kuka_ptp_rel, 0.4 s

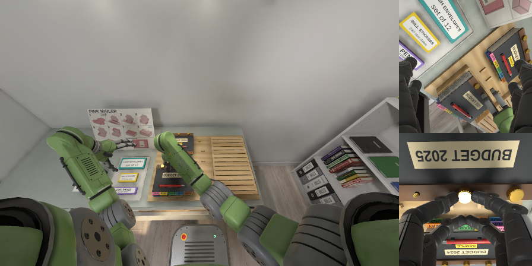R joints -43 18 26 61 132 124 88, 475 144 119, 11 0 -99, -1 100 0, 15, tips 18 -16 146, 18 15 146, -18 6 143, -18 -7 143. L joints 39 -17 69 71 140 152 -127, 455 384 244, 30 -21 -93, 75 -54 37, 126, tips 18 74 147, 18 -74 147, -18 -74 147, -18 74 147. Torso joints 797. Base. Camera 110 1 839, 63 -1 -77, -1 -100 0

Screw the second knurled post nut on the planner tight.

R: PTP_REL {A1 -0.29, A2 3.44, A3 -4.55, A4 0.96, A5 -7.03, A6 8.26, A7 44.62}
R: GRIP(0.3)
R: SET_thumb({thumb_x 0.7, thumb_y 1.9, thumb_z -0.4})
